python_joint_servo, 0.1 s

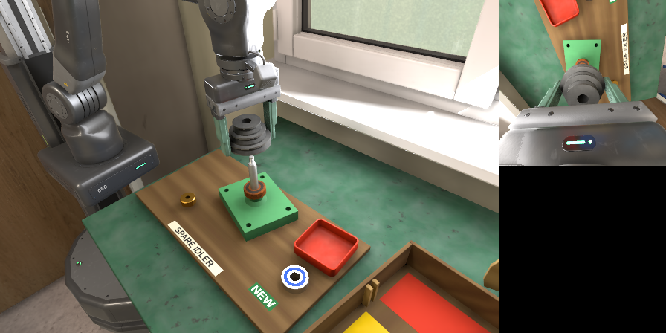R joints -12 39 60 0 81 -148, 644 61 176, 0 0 -100, -33 -94 0, 77. Torso joints 320. Camera 983 -280 482, -57 56 -60, 75 66 -9
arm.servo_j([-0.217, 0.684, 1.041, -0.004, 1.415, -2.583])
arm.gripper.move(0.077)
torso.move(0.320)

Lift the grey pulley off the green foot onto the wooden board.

arm.servo_j([-0.237, 0.616, 1.097, -0.004, 1.428, -2.563])
arm.gripper.move(0.067)
